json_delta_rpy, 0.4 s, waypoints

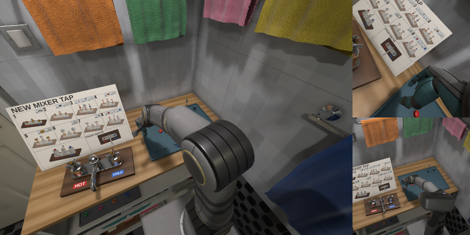R 476 71 107, 0 2 -100, 98 20 0, 18, tips 12 18 105, 13 60 105, 6 36 62. Base. Camera 13 122 624, 65 -32 -69, -45 -90 0

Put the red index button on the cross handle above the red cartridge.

{"arm": {"position": {"x": 45.0, "y": -103.3, "z": -48.3}, "rotation": {"roll": -1.1, "pitch": -0.4, "yaw": -15.6}, "thumb": {"thumb_x": 0.2, "thumb_y": 0.4, "thumb_z": -0.4}, "index": {"index_x": 0.0, "index_y": -0.5, "index_z": 0.0}, "middle": {"middle_x": 0.0, "middle_y": 0.5, "middle_z": -0.3}}, "base": {"forward": 0.0, "left": 0.1, "turn_left": 0.0}}
